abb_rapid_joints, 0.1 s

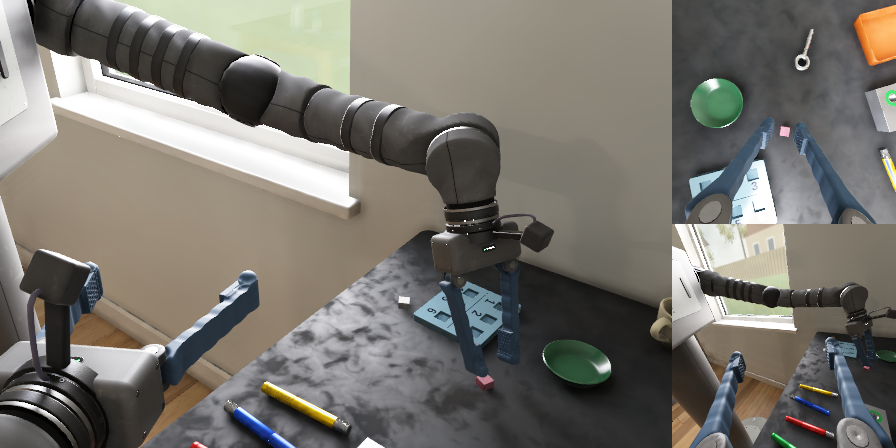R joints -1 41 19 115 -87 104 -94, 387 -249 259, 9 99 -13, 100 -9 3, 124. L joints 68 -3 -62 41 -140 82 -48, 709 -73 46, 19 -34 -92, -87 -49 0, 32. Camera 554 -656 553, -5 87 -49, 100 6 0
T_ROB_R: MoveAbsJ [-1.3,40.8,19.4,114.8,-87.5,104.5,-94.2], vmax, fine, tool0;
T_ROB_R: g_MoveTo 124.0;
T_ROB_L: MoveAbsJ [67.8,-2.8,-62.2,40.7,-139.7,81.9,-47.9], vmax, fine, tool0;
T_ROB_L: g_MoveTo 32.2;

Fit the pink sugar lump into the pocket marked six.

T_ROB_L: MoveAbsJ [66.9,-4.8,-62.1,37.4,-139.8,79.3,-47.7], vmax, fine, tool0;
